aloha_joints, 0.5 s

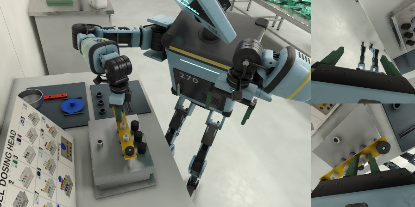R joints 123 45 -88 116 97 -93 136, 449 -183 982, 1 2 -100, -90 -43 -2, 30. L joints 143 45 -82 122 121 -102 81, 361 175 1122, -1 0 -100, 0 -100 0, 110. Torso joints 404. Base. Camera 964 227 1612, -67 -34 -65, -52 85 8
[2.504, 0.783, -1.436, 2.123, 2.110, -1.777, 1.421, 1.00, 2.146, 0.787, -1.527, 2.018, 1.687, -1.625, 2.368, 0.27, 0.404, 0.000, 0.000, 0.000]

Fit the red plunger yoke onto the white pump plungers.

[2.504, 0.782, -1.436, 2.124, 2.111, -1.776, 1.422, 1.00, 2.201, 0.797, -1.481, 1.997, 1.760, -1.695, 2.341, 0.27, 0.404, 0.000, 0.000, 0.000]
